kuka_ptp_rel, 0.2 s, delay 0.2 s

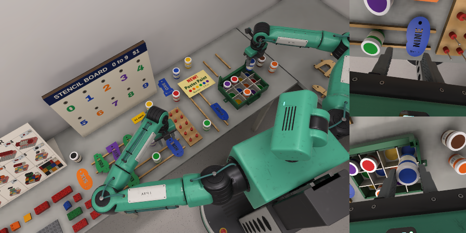R joints 93 51 -91 103 -88 90 -137, 585 -266 140, 0 0 -100, 16 -99 0, 40. L joints 67 72 -67 131 95 -99 62, 389 323 109, -17 -3 -98, 7 -100 2, 55. Torso joints 569. Base. Camera -45 404 1221, 43 -14 -89, -42 -90 -7

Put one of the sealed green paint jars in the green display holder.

R: PTP_REL {A1 -0.02, A2 -0.04, A3 -0.01, A4 -0.08, A5 0.00, A6 -0.01, A7 -0.05}
R: GRIP(34.4)
L: PTP_REL {A1 -1.04, A2 4.20, A3 0.14, A4 -1.15, A5 1.20, A6 0.43, A7 -3.08}
